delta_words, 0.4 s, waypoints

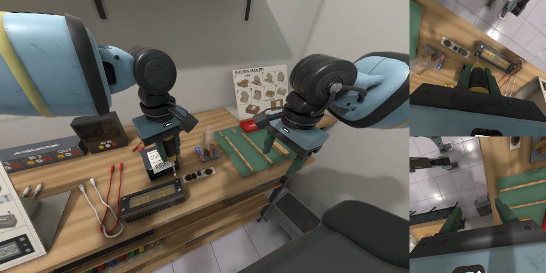R 195 280 243, 0 100 -1, -36 1 93, 75. L -93 269 258, 0 100 0, -78 1 -62, 29. Base. Head -21 39. Camera 471, 0 63 77, 100 0 0

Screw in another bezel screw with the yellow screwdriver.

R right 0 tipaway 0 L right 2 down 1 away 2 ccw 47 close 29 B500500500
